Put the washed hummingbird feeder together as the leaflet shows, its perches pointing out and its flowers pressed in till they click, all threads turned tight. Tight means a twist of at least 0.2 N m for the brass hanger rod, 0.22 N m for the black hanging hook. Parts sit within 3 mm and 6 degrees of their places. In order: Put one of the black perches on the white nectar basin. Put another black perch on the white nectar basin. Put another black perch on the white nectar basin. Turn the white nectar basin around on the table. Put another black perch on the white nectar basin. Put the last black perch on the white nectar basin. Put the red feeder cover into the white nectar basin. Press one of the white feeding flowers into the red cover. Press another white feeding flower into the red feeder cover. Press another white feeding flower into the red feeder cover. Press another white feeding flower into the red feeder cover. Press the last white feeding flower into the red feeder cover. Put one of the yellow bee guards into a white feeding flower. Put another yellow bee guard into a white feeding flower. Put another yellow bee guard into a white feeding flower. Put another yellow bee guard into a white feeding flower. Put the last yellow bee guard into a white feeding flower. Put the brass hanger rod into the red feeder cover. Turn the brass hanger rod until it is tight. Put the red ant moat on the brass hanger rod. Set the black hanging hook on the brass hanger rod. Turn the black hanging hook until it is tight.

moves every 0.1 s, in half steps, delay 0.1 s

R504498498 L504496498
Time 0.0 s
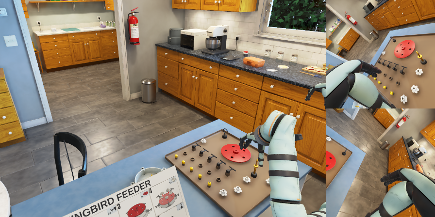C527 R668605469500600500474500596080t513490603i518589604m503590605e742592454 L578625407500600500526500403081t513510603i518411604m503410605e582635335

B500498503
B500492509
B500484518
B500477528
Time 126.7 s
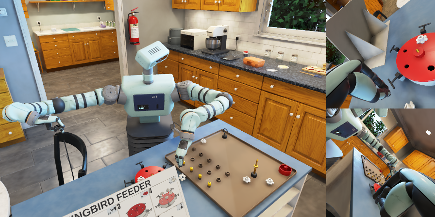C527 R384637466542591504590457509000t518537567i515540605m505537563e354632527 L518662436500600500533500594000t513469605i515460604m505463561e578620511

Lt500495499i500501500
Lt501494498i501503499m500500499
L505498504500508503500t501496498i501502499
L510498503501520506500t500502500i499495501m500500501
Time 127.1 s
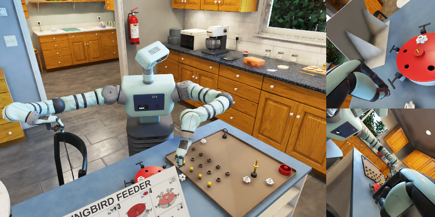C527 R384637466542591504590457509000t518537567i515540605m505537563e354632527 L518662436499600500537500593000t512468604i515459605m505463560e579621512

L516500502504528508500t500509500i498487501m500500502
L518502503504532508500t500511500i498484501m500500503
L513506502504532508500t500509500
L512508501506532509500
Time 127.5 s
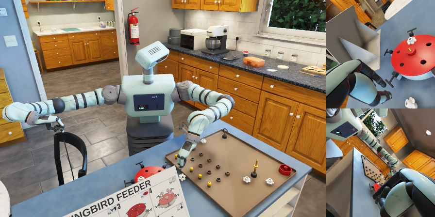C527 R384637466542591504590458509000t518537567i515540605m505537563e354632527 L521663437494600504556500583010t512477605i513446606m505463562e581626513

L509508502507532508500t500501500
L509510502505532506500
L506510502505532506500
L506510502508532506500
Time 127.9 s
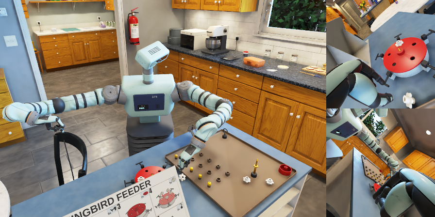C527 R384637466542591504590458509000t518537567i515540605m505537563e354632527 L522666436490599510574500567012t512478605i513443606m505463563e579631511

L504510501506532505500
L503512502506532505500
L503512502509532504500
L502512501508532503500
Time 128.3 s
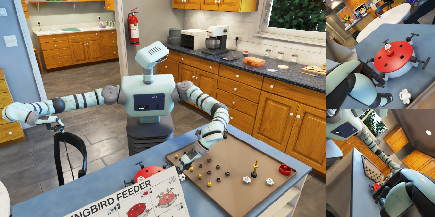C527 R384637466542591504590458509000t518537567i515540605m505537563e354632527 L523669437490598519589500546012t512478605i513443606m505463563e571634506

L502510501508532503500
L502510501509532502500
L500508503506524502500
L500502507503510500500
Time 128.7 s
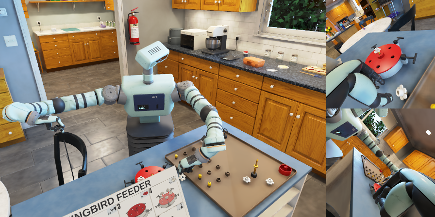C527 R384637466542591504590458509000t518537567i515540605m505537563e354632527 L523672436492596527597501525012t512478605i513443606m505463563e555633500

hold
hold
hold
hold
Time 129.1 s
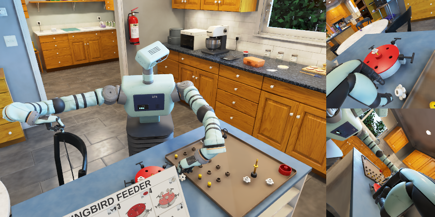C527 R384637466542591504590458509000t518537567i515540605m505537563e354632527 L523672436493596527597500524012t512478605i513443606m505463563e554633500

hold
L500498507
hold
hold
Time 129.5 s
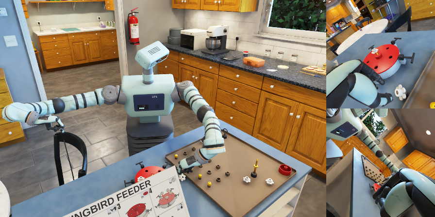C527 R384637466542591504590458509000t518537567i515540605m505537563e354632527 L523672436493596527597500524012t512478605i513443606m505463563e554633500

hold
hold
L497504510500502500500
L495512514
L498518513499502502500e503528502
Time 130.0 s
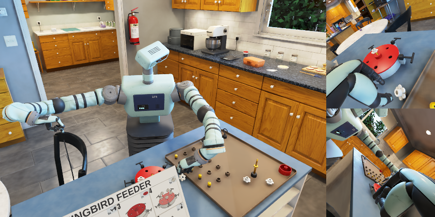C527 R384637466542591504590457509000t518537567i515540605m505537563e354632527 L522673437494596527597500524012t512478605i513443606m505463563e556635501

L499522512
L499524512
L500518513
L500514513
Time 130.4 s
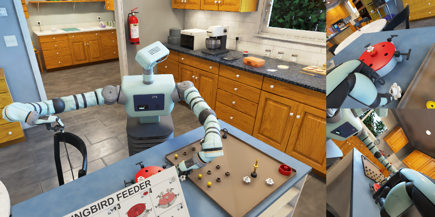C527 R384637466542591504590458509000t518537567i515540605m505537563e354632527 L522678438493596527597500523012t512478605i513443606m505463563e559640502

L500510510
L500508507
L501506506
hold
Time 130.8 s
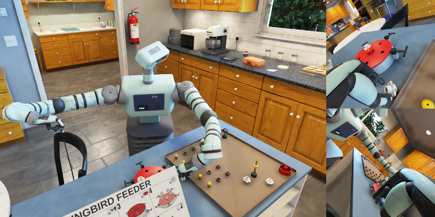C527 R384637466542591504590458509000t518537567i515540605m505537563e354632527 L521681439493596527597500523012t512478605i513443606m505463563e559642502

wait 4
L502498504
hold
L502496504
hold
hold
L501498506498504499500t500496500i500504500
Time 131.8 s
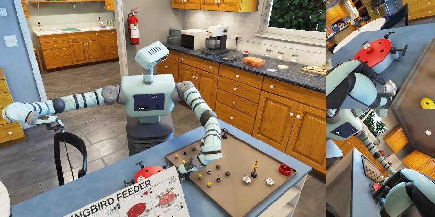C527 R384637466542591504590458509000t518537567i515540605m505537563e354632527 L522682439493596527597501523012t512478605i513443606m505463563e559642502

L501498506498510499500t500494500i500506500
Li500507500
Lt500495500i500507500
Lt500498499i500504499
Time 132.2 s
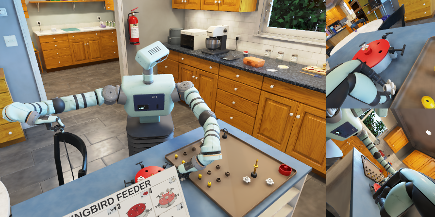C527 R384637466542591504590458509000t518537567i515540605m505537563e354632527 L522682439495596527598500519006t512474605i513448606m505463563e557641502

Lt501493498i501508497m500500498
Lt501489496i502511495m500500497
Li502510496
L499486504496500499500t501488497i502510497m500500497
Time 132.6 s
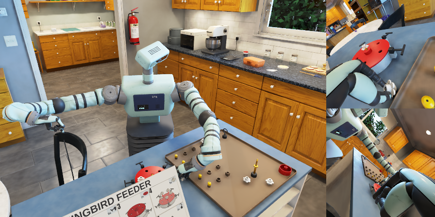C527 R384637466542591504590458509000t518537567i515540605m505537563e354632527 L522682439495596527598500519004t512473604i513450605m505463561e557641502

L499468504488500496500t501490497
L494452508478500496500m500500497
L485446514471500496500
L472450517466500495500
